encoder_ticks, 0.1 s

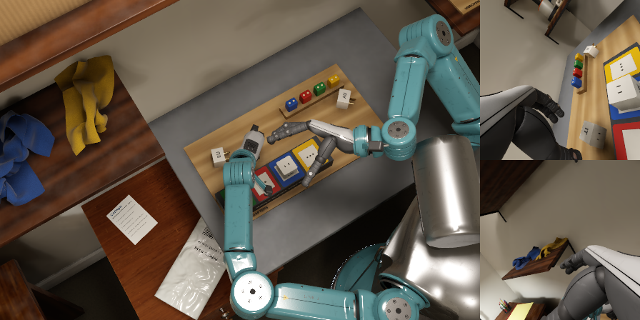R joints 137 13 -74 114 -123 80 -19, 422 126 1325, 35 89 -30, 93 -36 1, 96, tips 15 -12 123, 21 106 124, 4 106 125. L joints 106 33 -95 89 103 -41 -29, 591 39 989, 27 -11 -96, -21 96 -17, 58, tips 15 -10 125, 21 -83 126, 4 -83 125. Torso joints 243. Base. Camera 215 528 2421, 25 -29 -92, -83 -56 -4
3604,2196,1210,3345,653,2953,1831,96,15,-12,123,21,106,124,4,106,125,3258,2421,971,3064,3217,1587,1719,58,15,-10,125,21,-83,126,4,-83,125,243,0,0,2048

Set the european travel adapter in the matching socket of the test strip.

3604,2196,1210,3345,653,2953,1830,96,15,-12,123,21,106,124,4,106,125,3243,2384,976,2946,3278,1555,1717,58,15,-10,125,21,-83,126,4,-83,125,243,0,0,2048
